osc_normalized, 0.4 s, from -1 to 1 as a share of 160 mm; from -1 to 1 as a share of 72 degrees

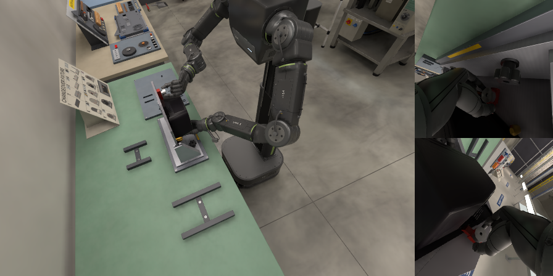R 503 39 1178, 100 -1 2, 1 100 -7, 22, tips 12 15 104, 12 62 106, 5 38 53, -9 36 47, -18 35 43. L 505 107 963, 100 2 9, -7 74 67, 20, tips 13 -16 105, 13 -62 105, 5 -36 57, -8 -35 50, -18 -34 45. Base. Camera 522 691 1701, -13 -56 -82, -92 38 -11

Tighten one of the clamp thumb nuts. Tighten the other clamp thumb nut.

[0.006, 0.004, 0.000, -0.044, -0.001, 0.004, 0.47, 0.000, 0.006, 0.000, 0.000, 0.006, 0.000, 0.000, -0.002, 0.046, 0.008, -0.020, 0.030, 0.003, -0.019, 0.029, -0.001, 0.008, -0.007, -0.038, 0.008, -0.002, 0.49, 0.000, 0.000, 0.000, 0.000, 0.000, 0.000, 0.000, 0.000, 0.019, 0.001, 0.006, 0.015, 0.005, -0.002, 0.000, 0.000, 0.000, 0.000]
